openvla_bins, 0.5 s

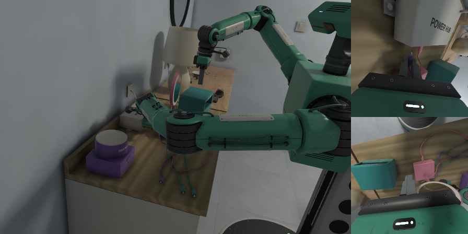R 116 -161 1194, -12 90 41, -26 37 -89, 0. L -100 35 1223, 6 43 90, 27 -88 40, 11. Base. Camera 588, 12 -90 -41

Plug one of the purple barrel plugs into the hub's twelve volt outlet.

128 128 128 128 128 128 0 120 130 126 130 124 128 0 128 128 128
